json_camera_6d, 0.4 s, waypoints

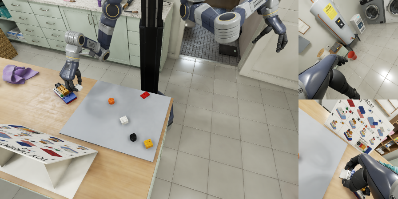R -377 -68 857, -2 64 77, -34 72 -61, 26, tips 15 25 124, 23 66 125, 6 66 125, -10 42 56, -22 41 51. L 594 -274 830, -2 65 76, -76 -50 41, 96, tips 15 12 123, 21 -106 124, 4 -106 125, -13 -107 122, -28 -104 102. Base. Camera 702, 2 -65 -76
{"right": {"position": [-0.377, -0.068, 0.857], "rotation": [0.941, 0.268, -0.205, -0.337, 0.718, -0.609], "gripper": 0.026, "thumb": [0.015, 0.025, 0.124], "index": [0.023, 0.066, 0.125], "middle": [0.006, 0.066, 0.125], "ring": [-0.010, 0.042, 0.056], "little": [-0.022, 0.041, 0.051]}, "left": {"position": [0.594, -0.274, 0.830], "rotation": [-0.648, 0.570, -0.506, -0.762, -0.501, 0.411], "gripper": 0.096, "thumb": [0.015, 0.012, 0.123], "index": [0.021, -0.106, 0.124], "middle": [0.004, -0.106, 0.125], "ring": [-0.013, -0.107, 0.122], "little": [-0.028, -0.104, 0.102]}, "base": [0.000, 0.000, 0.000]}

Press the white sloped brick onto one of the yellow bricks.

{"right": {"position": [-0.441, -0.070, 0.858], "rotation": [0.813, 0.456, -0.364, -0.583, 0.614, -0.533], "gripper": 0.011, "thumb": [0.017, 0.049, 0.117], "index": [0.022, 0.052, 0.122], "middle": [0.006, 0.055, 0.121], "ring": [-0.010, 0.042, 0.056], "little": [-0.021, 0.041, 0.051]}, "left": {"position": [0.594, -0.274, 0.830], "rotation": [-0.648, 0.570, -0.506, -0.762, -0.501, 0.411], "gripper": 0.096, "thumb": [0.015, 0.012, 0.123], "index": [0.021, -0.106, 0.124], "middle": [0.004, -0.106, 0.125], "ring": [-0.013, -0.107, 0.122], "little": [-0.028, -0.104, 0.102]}, "base": [0.000, 0.000, 0.000]}
